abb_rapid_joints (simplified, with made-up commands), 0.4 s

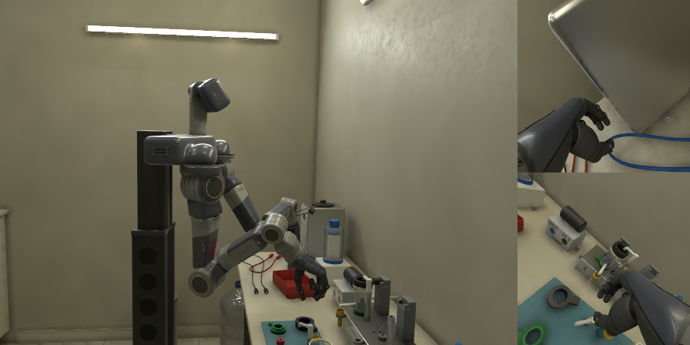R joints -50 8 73 124 14 -95 -33, 403 -241 141, 1 0 -100, 97 23 0, 23, tips 15 28 124, 24 66 126, 7 66 125, -10 40 66, -21 40 59. L joints -18 39 78 93 -46 -63 26, 416 516 84, 14 -1 -99, -5 -100 0, 23, tips 15 -28 124, 24 -66 125, 6 -66 125, -10 -40 66, -22 -39 60. Torso joints 595. Base. Camera 274 -1431 622, -2 99 -10, 100 3 2
T_ROB_R: MoveAbsJ [-49.9,8.5,72.8,123.6,14.0,-95.5,-33.1], v10, fine, tool0;
T_ROB_R: g_MoveTo 23.2;
T_ROB_R: Set_thumb [15.1,27.5,124.1];
T_ROB_R: Set_index [23.7,65.8,125.6];
T_ROB_R: Set_middle [6.6,65.7,125.0];
T_ROB_R: Set_ring [-10.0,40.4,66.1];
T_ROB_R: Set_little [-21.1,39.5,59.3];
T_ROB_L: MoveAbsJ [-17.7,38.7,77.6,93.4,-46.1,-63.2,26.2], v10, fine, tool0;
T_ROB_L: g_MoveTo 23.0;
T_ROB_L: Set_thumb [15.1,-28.0,124.5];
T_ROB_L: Set_index [23.7,-66.3,125.4];
T_ROB_L: Set_middle [5.8,-65.7,125.4];
T_ROB_L: Set_ring [-10.0,-40.1,65.6];
T_ROB_L: Set_little [-21.5,-39.0,59.9];
Set_torso [594.6];
Set_base [0.0,0.0,0.0];

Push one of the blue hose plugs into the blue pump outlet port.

T_ROB_R: g_MoveTo 22.8;
T_ROB_R: Set_thumb [15.1,27.6,124.1];
T_ROB_R: Set_index [23.7,65.9,125.6];
T_ROB_R: Set_middle [6.5,65.5,125.0];
T_ROB_R: Set_little [-20.8,39.5,59.3];
T_ROB_L: MoveAbsJ [-17.4,33.8,79.3,93.7,-32.7,-60.8,17.2], v50, fine, tool0;
T_ROB_L: g_MoveTo 23.1;
T_ROB_L: Set_thumb [15.0,-27.9,124.4];
T_ROB_L: Set_index [23.7,-66.1,124.9];
T_ROB_L: Set_middle [5.8,-65.8,125.5];
T_ROB_L: Set_ring [-10.2,-40.2,66.1];
T_ROB_L: Set_little [-21.1,-39.0,59.6];
Set_base [0.1,0.0,0.0];
